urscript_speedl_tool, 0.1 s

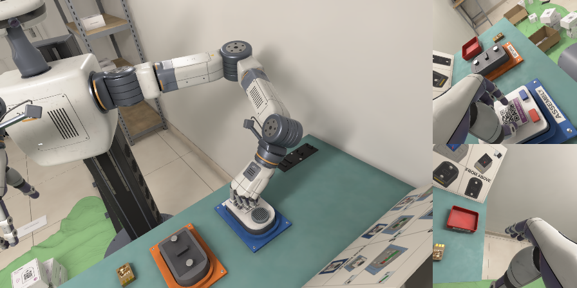R -450 364 348, 0 100 0, 16 0 -99, 96, tips 15 -12 123, 21 106 124, 4 106 125, -13 107 122, -28 104 102. L -17 570 499, -5 99 9, 83 -1 55, 20, tips 16 -22 124, 16 -69 125, 7 -45 63, -11 -43 56, -22 -42 51. Base. Camera 631, -10 59 80, 99 17 0

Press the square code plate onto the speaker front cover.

speedl(in_tool([0.000, 0.000, 0.000, 0.00, 0.00, 0.00]), a=5) # right
rq_move(0) # right
set_thumb([0.000, 0.000, 0.000]) # right
set_index([0.000, 0.000, 0.000]) # right
set_middle([0.000, 0.000, 0.000]) # right
set_ring([0.000, 0.000, 0.000]) # right
set_little([0.000, 0.000, 0.000]) # right
speedl(in_tool([-0.005, -0.002, 0.035, 0.00, 0.00, 0.00]), a=5) # left
rq_move(241) # left
set_thumb([0.000, 0.000, 0.000]) # left
set_index([0.000, 0.000, 0.000]) # left
set_middle([0.000, 0.000, 0.000]) # left
set_ring([0.000, 0.000, 0.000]) # left
set_little([0.000, 0.000, 0.000]) # left
set_base([0.000, 0.000, 0.00])
